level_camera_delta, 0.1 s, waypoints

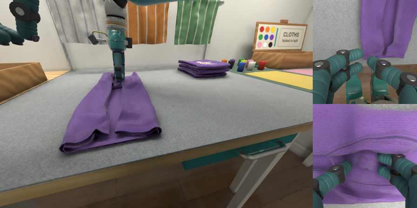R -136 108 409, -9 100 -3, -26 1 97, 36, tips 0 -27 145, 12 26 147, -12 26 147. L -175 -17 165, 17 98 5, 95 -18 26, 5, tips 0 12 146, 12 -11 146, -12 -11 146. Base. Head -15 28. Camera 918, 0 47 88, 100 0 0

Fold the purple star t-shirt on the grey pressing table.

R500500500500500500499t500502500i500498500m500498500 L500501500500500500501t500500500i500500500m500500500 B500500500 E502499
